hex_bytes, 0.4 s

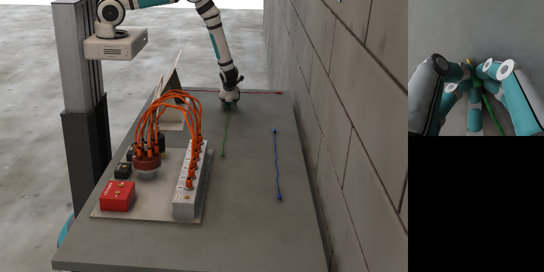R 132 823 2135, 6 82 57, -8 58 -81, 12, tips 0 -14 143, 12 -3 145, 10 10 143, -9 10 143, -10 -3 146. Base. Camera 832, 0 42 91, 100 0 0

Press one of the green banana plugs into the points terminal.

8027266CF800800800FFF8008008008008008007F380180080080080080D8007F4800800800
